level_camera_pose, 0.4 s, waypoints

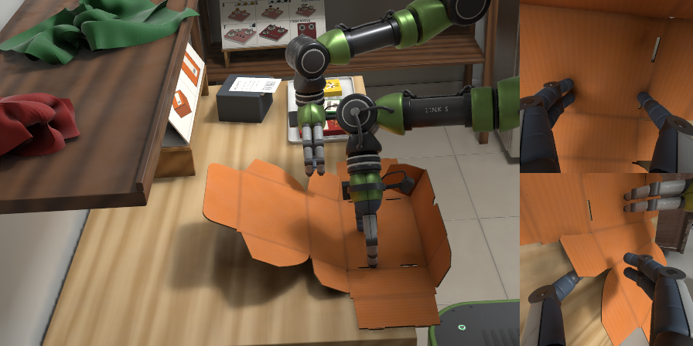R 42 853 1384, -1 68 -73, -2 -73 -68, 50, tips 0 -34 146, 12 32 146, -12 32 146. L 129 893 1194, 4 100 1, -2 1 -100, 90, tips 0 54 146, 12 -53 146, -12 -53 147. Base. Camera 912, -4 52 85, 100 8 0
R510713596499568427498427432050t500500500i500500500m500500500 L532723548504600501498501400090t500500500i500500500m500500500 B500500500

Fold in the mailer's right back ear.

R516707582499579438474440424049t500501500 L533727548507600500498500400097t500503500m500492501
